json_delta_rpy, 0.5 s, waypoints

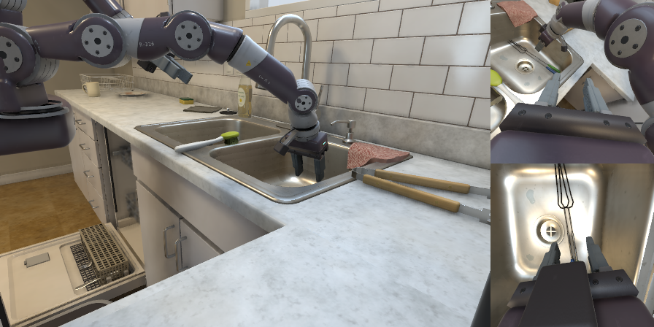R 631 -452 143, 35 8 -93, 21 -98 -1, 52. L 370 -236 391, 32 -80 -50, -83 -49 26, 45. Camera 23 -926 425, 59 73 -33, 78 -62 2

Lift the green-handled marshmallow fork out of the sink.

{"right": {"position": {"x": 0.2, "y": 0.0, "z": -90.6}}, "left": {"position": {"x": -0.3, "y": -0.1, "z": -91.1}}}
